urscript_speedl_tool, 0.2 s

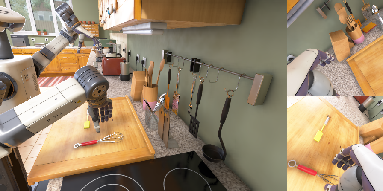R -160 319 492, 3 100 0, -16 0 99, 48, tips 15 15 125, 21 78 126, 4 79 125, -12 79 122, -27 81 109. L -312 101 914, 0 100 0, -96 0 -28, 96, tips 15 12 123, 21 -106 124, 4 -106 125, -13 -107 122, -28 -104 102. Base. Camera 439, 1 37 93, 100 -3 0

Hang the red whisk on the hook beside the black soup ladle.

speedl(in_tool([0.059, 0.028, 0.135, -0.02, 0.11, -0.45]), a=5) # right
rq_move(128) # right
set_thumb([0.000, 0.000, 0.000]) # right
set_index([0.000, 0.000, 0.000]) # right
set_middle([0.000, 0.000, 0.000]) # right
set_ring([0.000, 0.000, 0.000]) # right
set_little([0.000, 0.000, 0.000]) # right
speedl(in_tool([0.000, 0.000, 0.000, 0.00, 0.00, 0.00]), a=5) # left
rq_move(0) # left
set_thumb([0.000, 0.000, 0.000]) # left
set_index([0.000, 0.000, 0.000]) # left
set_middle([0.000, 0.000, 0.000]) # left
set_ring([0.000, 0.000, 0.000]) # left
set_little([0.000, 0.000, 0.000]) # left
set_base([0.000, 0.000, 0.00])
